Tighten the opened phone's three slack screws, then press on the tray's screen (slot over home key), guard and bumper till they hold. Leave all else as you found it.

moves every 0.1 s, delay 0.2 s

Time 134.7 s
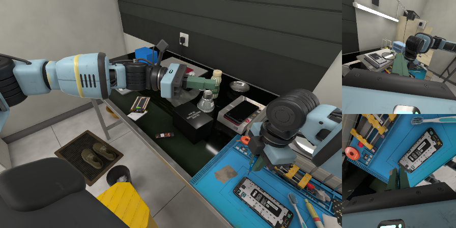C541 R562605315500600500518500402008e599551248 L528555344598500478478500402000e404544328

R507499498500460500500e505498495
R507499498500460500500e504499496
R506499498500460500500e504497496
R506501498500459500500
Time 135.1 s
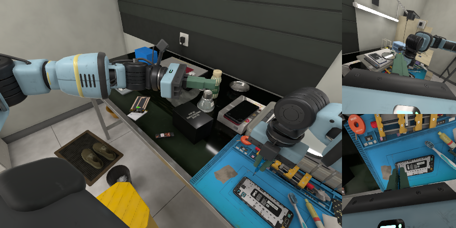C541 R566604314500600500577500437008e601549246 L528555344598500478478500402000e404544328

R507501498502460500500
R507502499507463501500
R507503501514466503500
R506504503521469505500
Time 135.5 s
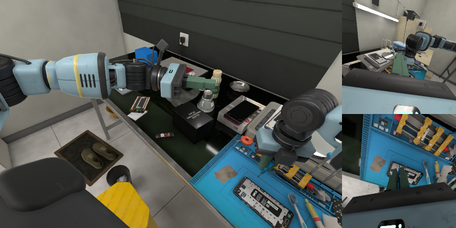C541 R568605313498600504600502492008e605550242 L528555344598500478478500402000e404544328

R505505503526472508500e529517459
R504505503528473510500e526521456
R504505502528474510500e520526456
R504508501526477509500e513527462
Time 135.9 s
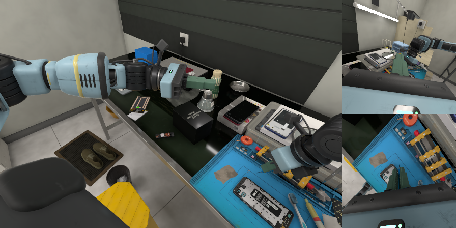C541 R571607314479591535592507538008e616557226 L528555344598500478478500402000e404544328

R504511500521481508500
R503514500512489504500
R501515500504496501500
R501513499
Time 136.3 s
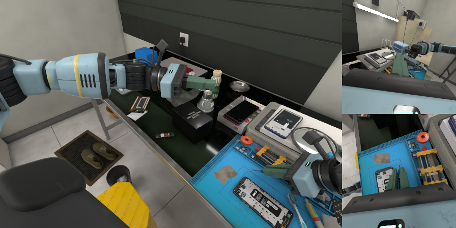C541 R572611314458575551578501562008e620566215 L528555344598500478478500402000e404544328

R502511497
R503510496
R503511496
R503513496
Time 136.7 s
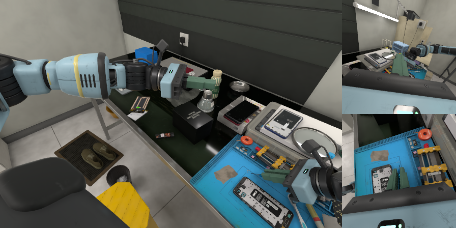C541 R573616314457574552577500564008e620569213 L528555344598500478478500402000e404544328

R503513496
R502512497
R502511498
R502511498
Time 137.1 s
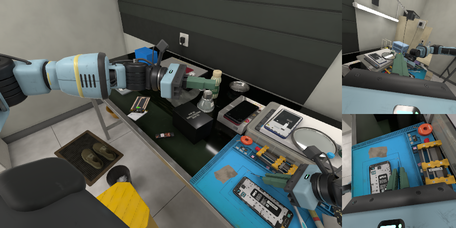C541 R574619312456573552577500564008e620571210 L528555344598500478478500402000e404544328

R501510498
R501508499
R500507499
R500506499
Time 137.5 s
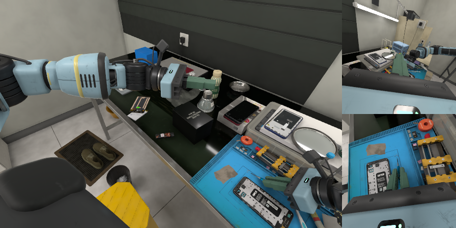C541 R575622312456573552577500564008e620573210 L528555344598500478478500402000e404544328

hold
hold
hold
R500500500500500500500
hold
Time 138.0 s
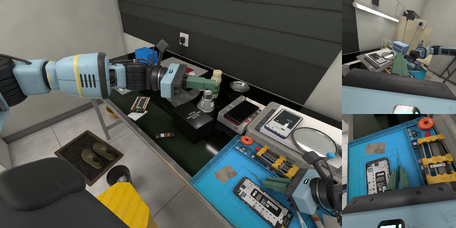C541 R575622311456573552577500564007e620573210 L528555344598500478478500402000e404544328

hold
hold
R500500500500500500509
hold
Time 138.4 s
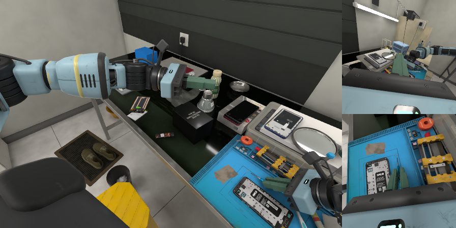C541 R575622311456573552577500564007e620573209 L528555344598500478478500402000e404544328

hold
hold
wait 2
R500491500499500499500 L503497507498495500540
R500480499498500499500 L505493514496491500540
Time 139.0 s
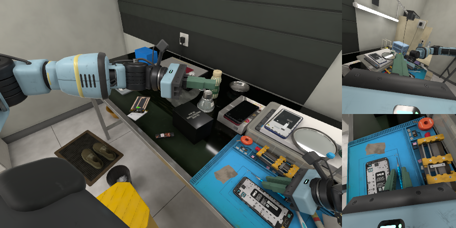C541 R575622311456573552577500564016e620573209 L528555344598500478478500402000e404544328

R502467496498500498500 L505492518494488500540
R503460492495500496500 L505492520493487501540
R507462483489500491500 L504494521492486502540
R510468474482500486500e506461509 L503495522492485503537
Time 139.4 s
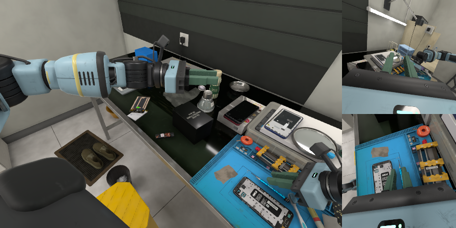C541 R575612310458576550577500564016e621569209 L530552350600499493493493401035e404544328

R512470469479500483500 L500500522491484504500
R513470468478499482500 L498502522489484506500
R513472467478499483500 L496506520488484508500
R512474468479501484508 L494510518488484509500
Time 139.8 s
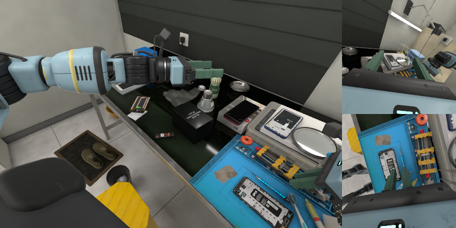C541 R580596298477593528577500564016e624553212 L530551360599505516516480403079e404543328

R512479470483508488500 L491515514487484511500
R510484472489515493518 L488518511487485513500
R509489473495521497500e505488485 L486521505486486514500
R508493475498525499511 L483523500486487516500e502480497
